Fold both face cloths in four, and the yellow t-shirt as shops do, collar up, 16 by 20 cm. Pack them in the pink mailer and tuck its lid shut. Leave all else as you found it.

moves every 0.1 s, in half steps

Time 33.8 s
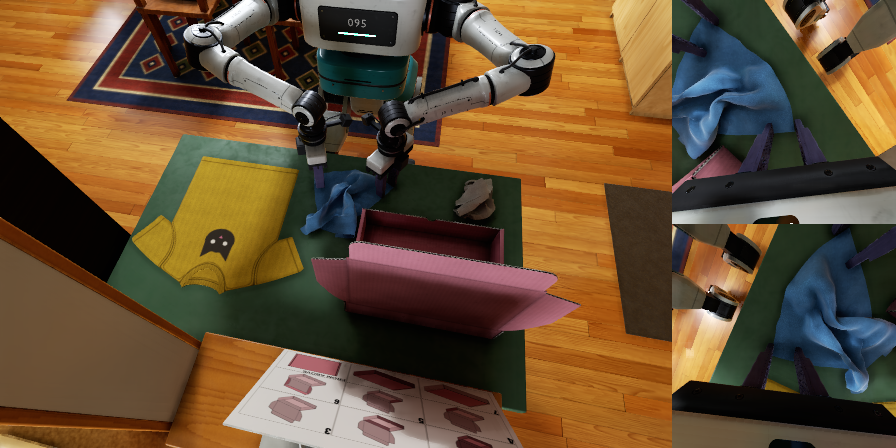C561 R475726412500600500515500401038e412647451 L521726402500600499568501574040e593646421

hold
L500506500
hold
hold
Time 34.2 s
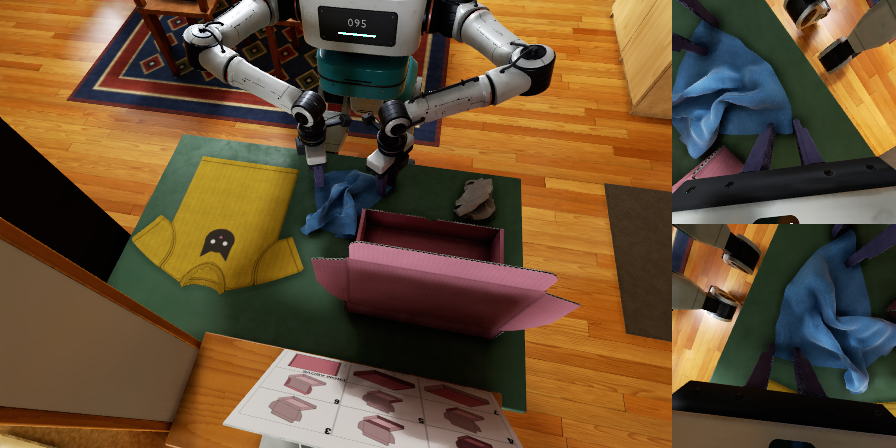C561 R475726412500600500515500401033e412647452 L521726402500600499568501574034e593646421

hold
R498506501 L501508502
hold
R498508501
hold
L501506502
hold
L501508502
hold
hold
hold
hold
L501506502
hold
L501508502
hold
hold
hold
hold
hold
L501506502
hold
L501508502
hold
hold
hold
hold
hold
hold
L501506502
hold
L501508502
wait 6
L501506502
hold
L501508502
hold
hold
hold
hold
R498510501501500502494 L501508502503500498494
hold
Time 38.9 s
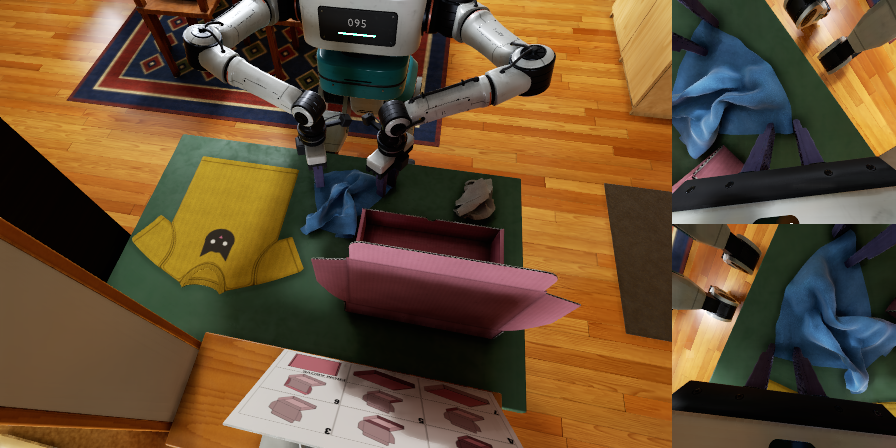C561 R475726412500600500515500401033e412647452 L521726402500600499568501574035e593646421

R498508501
hold
L501506502
hold
hold
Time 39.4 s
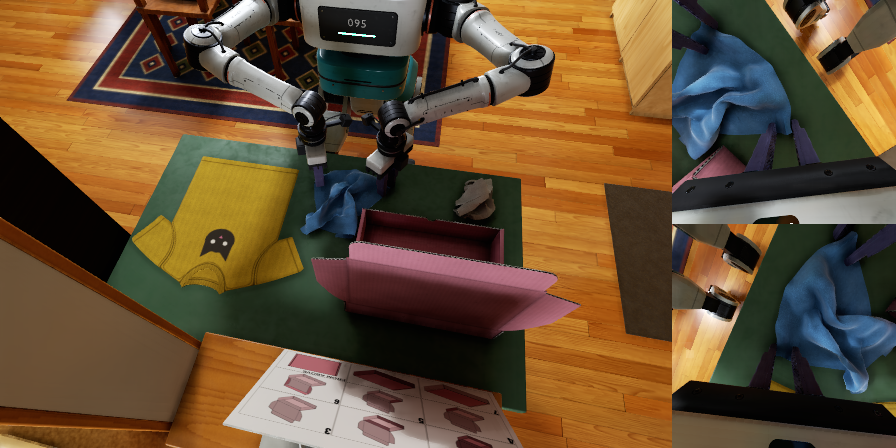C561 R475726412500600500515500401028e412647451 L521726402500600499568501574029e593646421

L501508502
R498508501500500500494 L501508502502500499494
hold
hold
